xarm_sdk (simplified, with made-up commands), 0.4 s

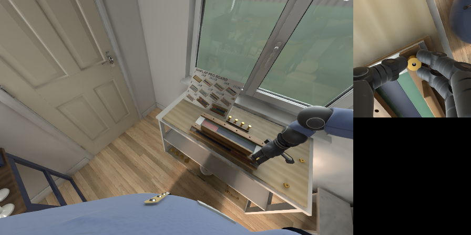R 497 -400 831, 1 1 -100, -59 81 0, 14, tips 0 -19 176, 15 16 177, -15 19 178. Base. Camera 130 10 1515, 63 15 -76, 23 -97 -1
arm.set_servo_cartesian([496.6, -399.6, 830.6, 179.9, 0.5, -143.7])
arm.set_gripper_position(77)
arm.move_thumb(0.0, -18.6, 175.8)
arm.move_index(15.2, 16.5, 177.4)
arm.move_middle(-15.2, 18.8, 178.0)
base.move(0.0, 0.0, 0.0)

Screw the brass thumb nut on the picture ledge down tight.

arm.set_servo_cartesian([497.5, -400.5, 830.7, 179.9, 0.5, -136.0])
arm.set_gripper_position(111)
arm.move_thumb(0.0, -22.5, 176.0)
arm.move_index(15.2, 20.4, 178.1)
arm.move_middle(-15.2, 22.6, 178.5)
